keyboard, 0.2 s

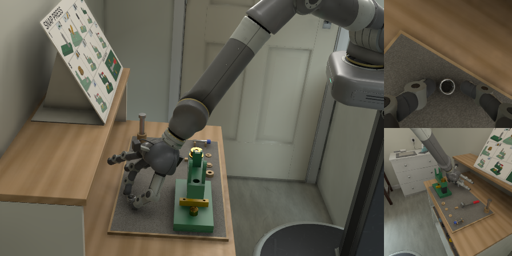R -101 750 1040, -51 84 -17, -46 -10 88, 35, tips 0 -30 176, 30 125 157, 0 28 178, -30 122 159. Camera 1546, 3 46 89, 100 -7 0

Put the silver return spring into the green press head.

> f1 w1 x10 thumb 0 3 0 middle 0 -3 0 ring 0 -1 1
